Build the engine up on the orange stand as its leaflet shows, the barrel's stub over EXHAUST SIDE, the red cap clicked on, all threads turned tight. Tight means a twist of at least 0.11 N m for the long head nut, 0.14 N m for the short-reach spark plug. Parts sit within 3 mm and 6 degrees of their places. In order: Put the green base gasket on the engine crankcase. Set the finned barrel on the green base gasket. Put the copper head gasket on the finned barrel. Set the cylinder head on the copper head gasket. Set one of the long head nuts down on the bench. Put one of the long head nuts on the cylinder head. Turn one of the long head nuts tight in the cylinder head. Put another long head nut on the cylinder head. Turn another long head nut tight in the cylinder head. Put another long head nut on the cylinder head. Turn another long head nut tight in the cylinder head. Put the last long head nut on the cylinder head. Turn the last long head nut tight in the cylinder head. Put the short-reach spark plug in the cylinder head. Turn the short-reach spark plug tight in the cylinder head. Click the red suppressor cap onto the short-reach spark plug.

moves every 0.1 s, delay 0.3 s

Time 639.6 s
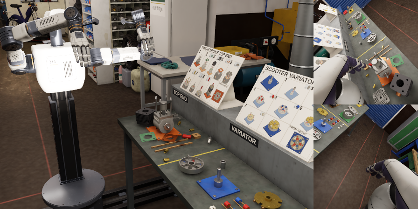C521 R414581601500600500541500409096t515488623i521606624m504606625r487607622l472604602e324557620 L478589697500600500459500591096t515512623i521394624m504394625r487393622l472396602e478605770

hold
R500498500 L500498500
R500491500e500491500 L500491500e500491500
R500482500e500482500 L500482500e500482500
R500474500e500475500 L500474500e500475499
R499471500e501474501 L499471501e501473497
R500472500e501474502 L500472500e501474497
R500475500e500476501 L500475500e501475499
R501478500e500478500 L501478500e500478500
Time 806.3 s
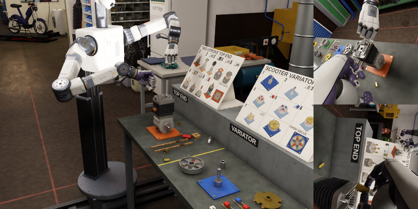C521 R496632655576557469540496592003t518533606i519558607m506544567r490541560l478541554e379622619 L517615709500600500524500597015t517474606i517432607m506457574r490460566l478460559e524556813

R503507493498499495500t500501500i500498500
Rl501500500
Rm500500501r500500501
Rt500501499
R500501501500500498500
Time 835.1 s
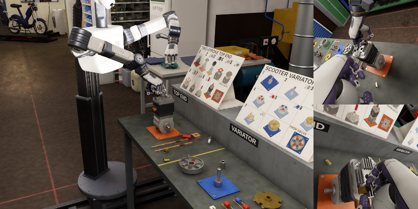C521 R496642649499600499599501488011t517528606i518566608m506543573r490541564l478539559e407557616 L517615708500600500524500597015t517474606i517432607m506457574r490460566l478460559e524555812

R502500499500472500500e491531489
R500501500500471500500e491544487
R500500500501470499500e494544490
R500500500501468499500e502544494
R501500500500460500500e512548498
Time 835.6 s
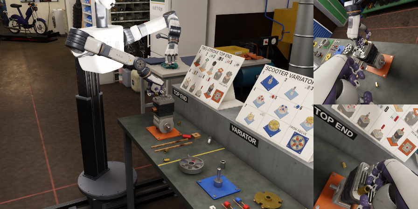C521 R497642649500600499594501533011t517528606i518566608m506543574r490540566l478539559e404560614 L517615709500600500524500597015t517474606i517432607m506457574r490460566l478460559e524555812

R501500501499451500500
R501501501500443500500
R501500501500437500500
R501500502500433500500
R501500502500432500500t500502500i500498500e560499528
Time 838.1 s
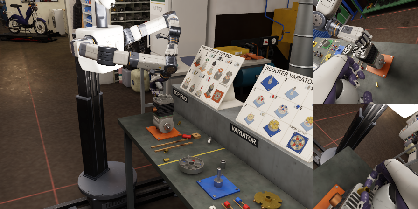C521 R497642650500600499451500587002t518534606i518558608m507543566r490541558l479540553e434579624 L517615709500600500524500597015t517474606i517432607m506457574r490460566l478460559e524555812

R499501497501562499500e451481486
R498501497501554499500
R498501498501544499500
R498501499501535499500e487472502
R498501499500532500500e498461508
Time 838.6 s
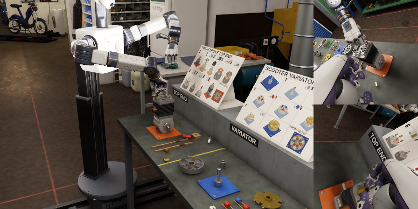C521 R497642649499600499552501585002t518534606i519558608m507544563r490542556l478542551e410574613 L517615709500600500524500597015t517474606i517432607m506457574r490460566l478460559e524555812

R498501499500531500500
R498501499500529500500
R497501500500527500500e504479508
R497501500500525500500e498502499
R498501500500525500500e495520492
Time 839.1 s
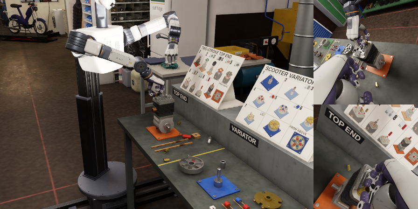C521 R497642649500600500592500539002t518534606i519558608m507544563r490542556l478542551e405559615 L517615709500600500524500597015t517474606i517432607m506457574r490460566l478460559e524555812

R498501500500531500500e497532489
R497501500500543500500e507535492
R498501500500554500500
R498501501500560500500
R498501501500564500500e552501518
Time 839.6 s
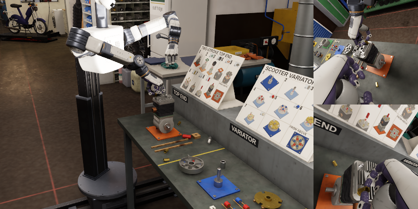C521 R497642649500600500600500495002t518534606i519558608m507544563r490542556l478542551e405559614 L517615708500600500524500597015t517474606i517432607m506457574r490460566l478460559e524555812

R499501501500564500500
R499501501500564501500e555499528
R499500502500564501500e551502530
R499500502499551501500t500505498i501494497r500501500
R500500501499510501500t500501499i500498499r500501500
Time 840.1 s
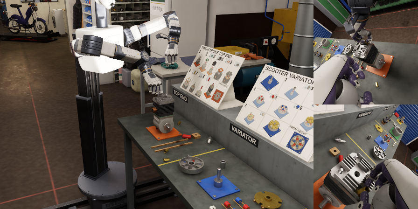C521 R496642649501600501552500414002t518534606i519558608m507544563r490542556l478542551e423566619 L517615709500600500524500597015t517474606i517432607m506457574r490460566l478460559e524555812

R500500500500470501500t501498500i500501500r500499500e482494489
R499500499501446501500t502496501i500503500r500499500
R499500498500442500500t501494501i500507499m500500501r500499501l500500501e455491477
R500501499500442500500t500494501i499507499m500499506r500500503l500498504
R501500500500441500500t499498500r500499504l500499503
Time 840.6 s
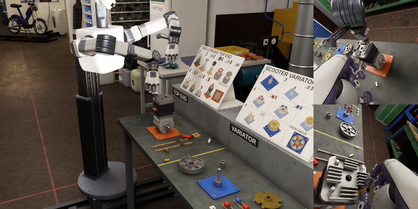C521 R496642649500600500509500400003t517534606i519559608m507544563r490543556l478542551e433566625 L517615709500600500524500597015t517474606i517432607m506457574r490460566l478460559e524555812

R501500500500441500500i499501500m500500506r500499507l501498505e450500482
R500500499500443499500m500500506l500500503
R499500500501451499500r500499504l500500503e472491495
R500500500501459500500l500500502
R502499500501465500500m500500502r500500502l501499503
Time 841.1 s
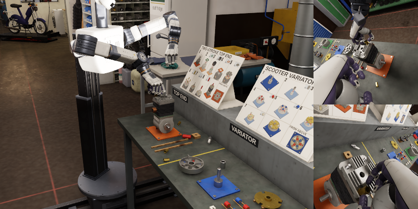C521 R496642649499600499587500451012t518528607i518566607m507543569r491541561l478540555e412564615 L517615709500600500524500597015t517474606i517432607m506457574r490460566l478460559e524555812

R502499499501477499500
hold
R500500499500498500500
hold
hold
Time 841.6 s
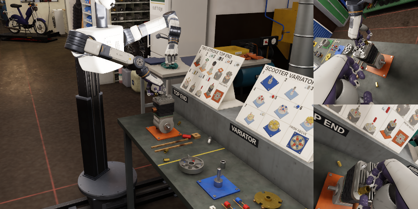C521 R497642649500600500599500515011t517528607i518565607m507543574r491540566l479539559e404561614 L517615709500600500524500597015t517474606i517432607m506457574r490460566l478460559e524555812

hold
R500500501500509500500e498506498
R499501500500518500500
R499501500500525500500
R500499500500524499500t500505500i500496501
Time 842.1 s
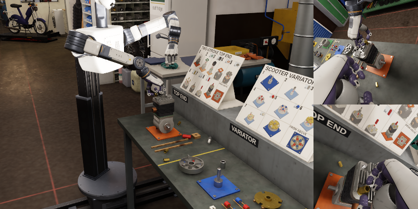C521 R497642649500600500599500517011t517528607i518565607m507543574r491540566l479539560e403561614 L517615709500600500524500597015t517474606i517432607m506457574r490460566l478460559e524555812

R500499500500516499500
Ri500495500
Ri501495500
R500500500t500501500i501495500
Rt500498500i500499500
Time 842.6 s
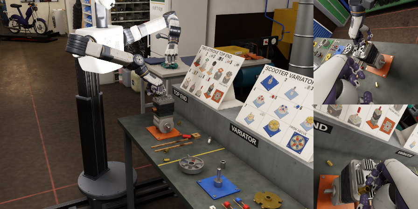C521 R496642649501600500599499485007t517532607i518563608m507543574r491540566l479539560e404564613 L517615709500600500524500597015t517474606i517432607m506457574r490460566l478460559e524555812

Rt501504497i501494496m500500498r499500499l500500499
Rt501511494i502489493m500500497r500500497l500500497
R499500500500503500500t502515491i503485490m500500497
R499500501500516500500m500500497r500500497l501500497
R499500501500530501500t501513493i503485492m500500497r500500497l501501498
R499500501500538500500t502515492i503483490m500500497l501501498
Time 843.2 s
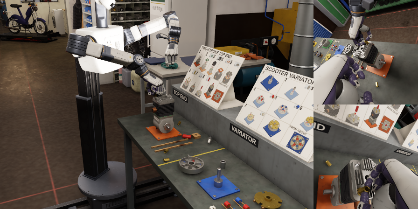C521 R497642649501600500599499484002t518534606i518559607m507543573r490540565l479539559e405564613 L517615708500600500524500597015t517474606i517432607m506457574r490460566l478460559e524555812

R499500501500541500500m500500497r500500497l500500498e532498510
R499500501500542500500t503513493i503486491m500500497r500500497l500500498
R499500501500542501500t503514492i503485490m500500497l500500498
R499500501500542501500t504515492i504484490m500500497r500501497l500501498e538500517
R500500502500540501500i503484490m500500497l500501498
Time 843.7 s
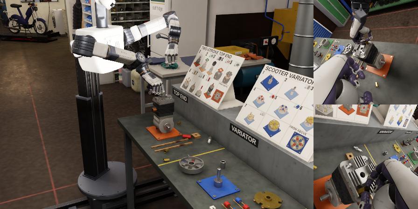C521 R496642649501600500581500442001t516535606i518558608m507543568r490540561l479540555e413565615 L517615709500600500524500597015t517474606i517432607m506457574r490460566l478460559e524555812

R500500502499535501500m500501498
R501501501500530500500t504515491r499501499l500501499
R501501501500527500500e520503512
R501501501500526500500
R502501501500525501500m500501499r500502499
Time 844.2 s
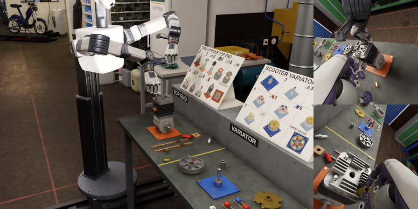C521 R496642649500600500529500404002t515535606i518558608m507544564r491541557l479541552e429565622 L517615708500600500524500597015t517474606i517432607m506457574r490460566l478460559e524555812

R503501501500525501500
R504501500501525501500e515502511
R504501500501525500500e516494514
R504501500500525500500e514494513
R505501499500524500500t508515491i503486491e513496512
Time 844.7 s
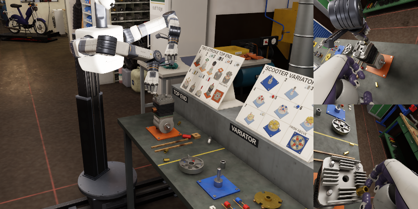C521 R495642650500600499486499401002t514534606i518558608m507545563r490543556l478542551e437568627 L516615709500600500524500597015t517474606i517432607m506457574r490460566l478460559e524555812

R505501499500516500500e509493510
R505500498500508500500t507512494i502489493e506491508
Rt503504498i500496498
Rt501499500i500501500
Rt501496500i500503500
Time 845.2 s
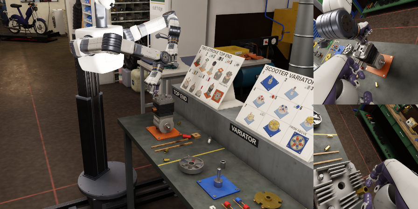C521 R495642650500600500451500413001t512535606i519557608m507545562r490543556l478542551e443566632 L516615709500600500524500597015t517474606i517432607m506457574r490460566l478460559e524555812

Rt501494500i499505500
R503501499t504492501i499509499m500499505r500498504l501498502
Rt505495501i499507500m500498507l501497503
Rt504499500i499504500m500499508r500498507l500498505
Rt503501500m500500506r500500504
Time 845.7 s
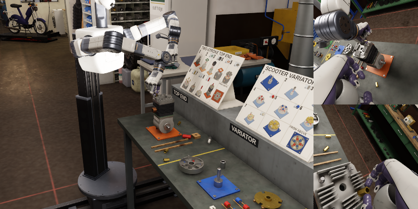C521 R496642649500600499449499414006t512531606i518560608m507545562r490543556l478542551e444564634 L517615709500600500524500597015t517474606i517432607m506457574r490460566l478460559e524555812

Ri500499500m500500505r500500502
Rr500500502l501500502
hold
Rr500500502
Rr500500502l500500502
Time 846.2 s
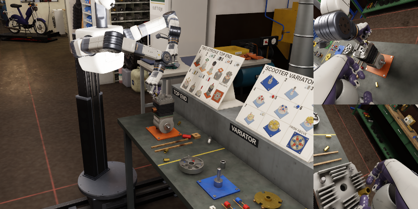C521 R496642649500600500449500414012t517528606i517566608m507544572r490541562l478539556e444564634 L517615709500600500524500597015t517474606i517432607m506457574r490460566l478460559e524555812

R499500500500492500500
R499500501500478500500
R498500500500466500500r500499501
R498500500500461500500e481488488
R499499499500460500500
R500499499500461500500
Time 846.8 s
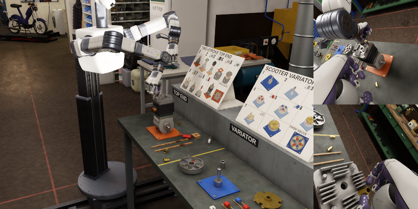C521 R496642650500600500459500409012t517528607i517565608m507543574r490541565l479539559e443563633 L517615709500600500524500597015t517474606i517432607m506457574r490460566l478460559e524555812

R500500499500461500500e473491484
R500500499500461499500
R500500499500461499500
R500500499501461500500
R500500499500468500500t500505500i500495500e473499487
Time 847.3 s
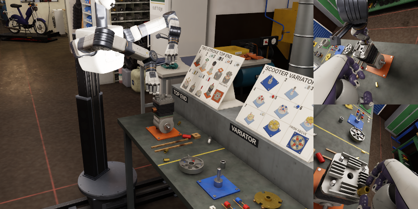C521 R496642649500600500524500403012t517528607i517565608m507543574r490540566l479539559e432559626 L517615709500600500524500597015t517474606i517432607m506457574r490460566l478460559e524555812

R500499500500482500500
hold
R501500501t500502500i500495500
hold
Rt500502500i500500499
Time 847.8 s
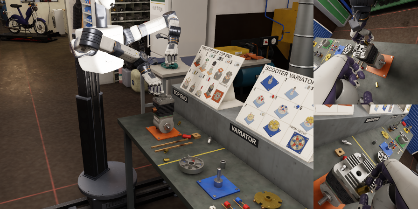C521 R496642649500600499571500430007t517531607i518562608m507543574r490540566l479539559e419558620 L517615708500600500524500597015t517474606i517432607m506457574r490460566l478460559e524555812

Rt501501498i501497498
Rt501508495i502491495m500500498r500500498l500500498
Rt502513492i503486492m500500497r500500497l501500497
Rt501512494m500500497
R500500500500503500500t501514493i503485492m500500497r500500497l501501497
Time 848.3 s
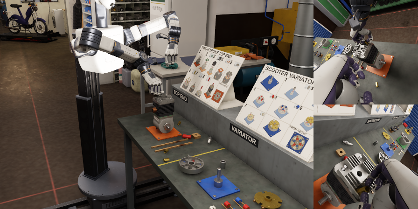C521 R496642649500600500571500430004t518533607i518560608m507544574r490540566l479539559e419558619 L517615708500600500524500597015t517474606i517432607m506457574r490460566l478460559e524555812

R500500501500509500500t501515492i503484491m500500497r500500497
R500500501500516500500m500500497l500500498
R500500501500520500500m500500497r500500497l500500498
R500500501500523500500m500500497l500500498e520500510
R500500501500525500500
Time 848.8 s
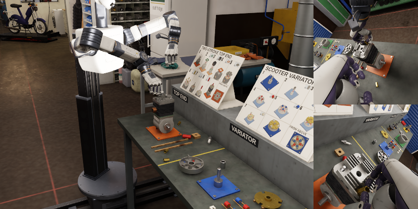C521 R496642649500600500568500426002t517534606i518558608m507544569r490540562l479540555e420558620 L517615708500600500524500597015t517474606i517432607m506457574r490460566l478460559e524555812

R500501501500525500500t504515491m500500497r500501498l500501498
R500501501500525500500
R500500501500525500500e519502512
R500500501500525500500t506515491m500501499r499501498l500501499
R500500501500526501500
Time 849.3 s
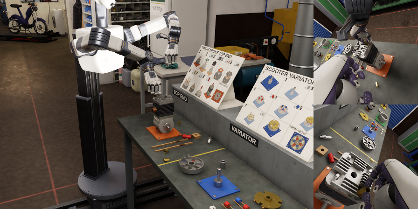C521 R496642649500600500536499407002t514534606i518558608m507544565r491540559l479540553e429559624 L517615708500600500524500597015t517474606i517432607m506457574r490460566l478460559e524555812

R500501501501526500500
R501500500501520500500m500501499r500502499
R502500500500511500500
Rt504508496i502492496r500501500
Rt501500500i500499500m500499501r500499500
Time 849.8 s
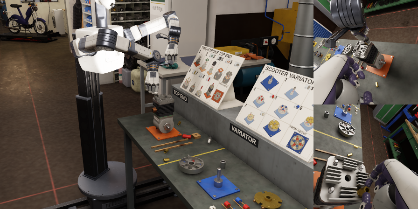C521 R496642649500600500494500400002t514534606i518558608m507545563r490541556l478542551e437561629 L517615708500600500524500597015t517474606i517432607m506457574r490460566l478460559e524555812

Rt500498501i500502500
Rt500495501i499504500r500499500
Rt501493500i499508500m500499503r500499502l500499501
Rt503493500i499506500m500500506r500499506l501497503
Rt503498500m500499507l501498505
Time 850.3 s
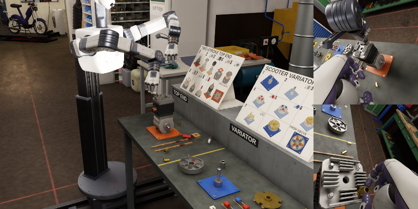C521 R496642649500600500485500401003t514534607i518559608m507544563r490542556l478542551e439562630 L516615708500600500524500597015t517474606i517432607m506457574r490460566l478460559e524555812

Rt502501500m499500506
Rm499500505r500500502l500500502
Rr500500502l500500503
Ri500499500m500500502r500500502l500500504
Rr500500502l500500503
